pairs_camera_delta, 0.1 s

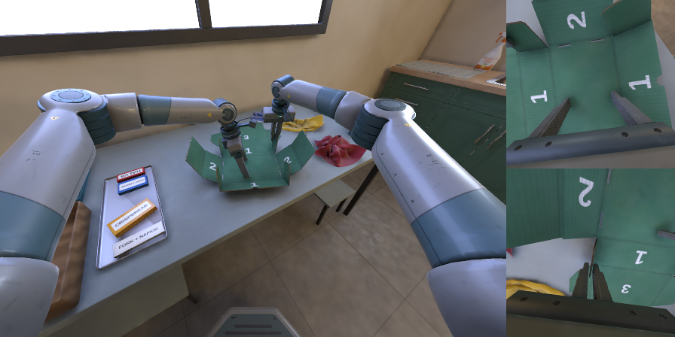R 104 -150 824, -2 54 84, -99 7 -7, 11. L -34 -9 725, 24 69 68, 11 68 -73, 100. Base. Head 0 43. Camera 506, 0 -73 -68

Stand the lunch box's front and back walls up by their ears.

R: position x=+0 y=+0 z=+2 rotation rx=-0.1 ry=+0.0 rz=+0.0 grip=-1 | L: position x=-2 y=+13 z=+10 rotation rx=-0.1 ry=+0.3 rz=+0.9 grip=+1 | base forward=+0 left=+0 turn_left=+0.0
